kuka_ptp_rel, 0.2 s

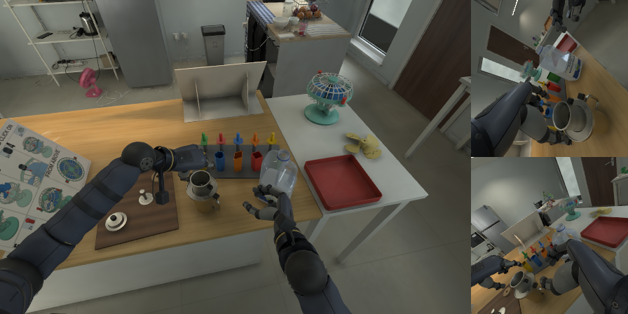R joints -9 9 -35 124 -18 -43 95, 449 24 1107, 42 80 -42, 88 -47 0, 30, tips 15 24 124, 24 69 125, 6 70 126, -10 40 66, -21 39 59. L joints 17 39 -23 108 53 -57 -37, 542 200 1060, 35 4 -93, -50 86 -15, 53, tips 15 0 125, 15 -93 125, 6 -44 74, -10 -40 66, -22 -40 59. Torso joints 911. Base. Head 10 48. Camera 128 14 1620, 66 12 -74, 17 -99 0

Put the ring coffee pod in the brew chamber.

R: GRIP(30.2)
L: PTP_REL {A1 0.35, A2 0.09, A3 0.11, A4 0.27, A5 0.14, A6 -0.50, A7 0.28}
L: GRIP(53.6)
L: SET_little({little_x 0.8, little_y 1.0, little_z 0.6})
